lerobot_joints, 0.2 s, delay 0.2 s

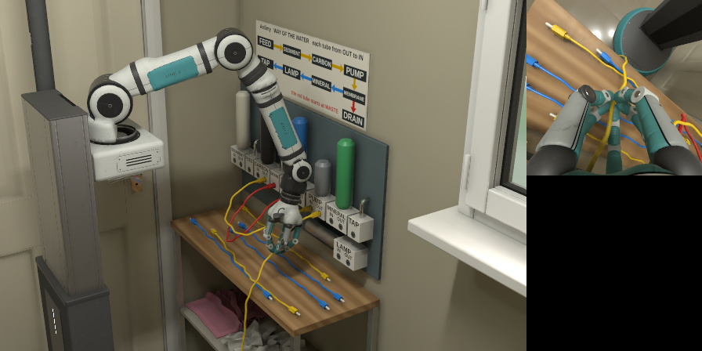R joints 22 64 95 -11 38 -86, 468 -195 923, -31 -1 -95, 26 96 -9, 9, tips 0 -13 145, 12 -4 144, 7 9 144, -7 10 144, -12 -4 144. Torso joints 935. Base. Camera -578 -1834 1956, 48 79 -38, 85 -52 -1
{"j1.pos": 21.7, "j2.pos": 63.5, "j3.pos": 94.8, "j4.pos": -11.3, "j5.pos": 38.5, "j6.pos": -86.1, "grip.pos": 6, "thumb_x.pos": 0.0, "thumb_y.pos": -13.4, "thumb_z.pos": 145.0, "index_x.pos": 11.5, "index_y.pos": -3.9, "index_z.pos": 144.1, "middle_x.pos": 6.7, "middle_y.pos": 9.2, "middle_z.pos": 144.1, "ring_x.pos": -7.5, "ring_y.pos": 10.0, "ring_z.pos": 144.1, "little_x.pos": -12.2, "little_y.pos": -3.7, "little_z.pos": 144.0, "t1.pos": 935.3, "forward.pos": 0.0, "left.pos": 0.0, "turn_left.pos": 0.0}

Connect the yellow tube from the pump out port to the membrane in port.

{"j1.pos": 22.9, "j2.pos": 63.8, "j3.pos": 96.4, "j4.pos": -15.0, "j5.pos": 42.1, "j6.pos": -84.9, "grip.pos": 4, "thumb_x.pos": 0.0, "thumb_y.pos": -13.3, "thumb_z.pos": 144.8, "index_x.pos": 11.5, "index_y.pos": -3.4, "index_z.pos": 144.7, "middle_x.pos": 6.6, "middle_y.pos": 8.8, "middle_z.pos": 144.6, "ring_x.pos": -6.9, "ring_y.pos": 9.4, "ring_z.pos": 144.8, "little_x.pos": -11.4, "little_y.pos": -3.7, "little_z.pos": 145.1, "t1.pos": 935.3, "forward.pos": -0.1, "left.pos": 0.0, "turn_left.pos": 0.0}
